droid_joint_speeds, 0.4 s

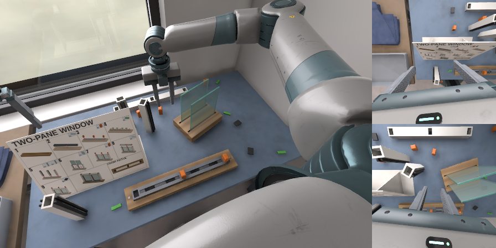R joints 85 40 -99 100 85 -80 76, 610 -223 248, -2 0 -100, -29 -96 0, 45. L joints 82 44 -74 102 86 -101 58, 610 251 374, 0 0 -100, 0 -100 0, 128. Torso joints 873. Base. Head -30 54. Camera 120 -37 808, 51 -29 -81, -50 -87 0

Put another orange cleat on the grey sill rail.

[-0.26, -0.37, 0.00, -1.04, 0.03, 0.24, -0.42, 0.65, 0.00, 0.00, 0.00, 0.00, 0.00, 0.00, 0.00, 0.00, 0.002, 0.000, 0.000, 0.000, 0.00, 0.00]
